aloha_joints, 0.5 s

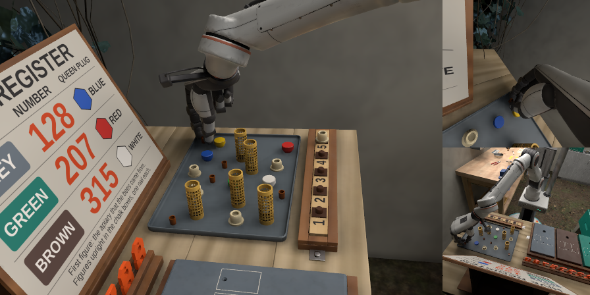R joints 15 40 74 -55 48 55, 792 -282 32, 4 -7 -100, 55 -83 8, 2, tips 20 54 176, 34 80 178, 9 75 177, -14 59 86, -31 57 78. Torso joints 431. Camera 479 542 498, 28 -82 -50, -96 -27 -9
[0.258, 0.693, 1.283, -0.953, 0.836, 0.962, 0.02, 0.020, 0.054, 0.176, 0.034, 0.080, 0.178, 0.009, 0.075, 0.177, -0.014, 0.059, 0.086, -0.031, 0.057, 0.078, 0.431]

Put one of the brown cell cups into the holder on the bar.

[0.329, 0.426, 1.576, -0.817, 0.673, 0.797, 0.00, 0.022, 0.056, 0.176, 0.033, 0.077, 0.177, 0.009, 0.074, 0.177, -0.014, 0.058, 0.086, -0.030, 0.057, 0.078, 0.431]
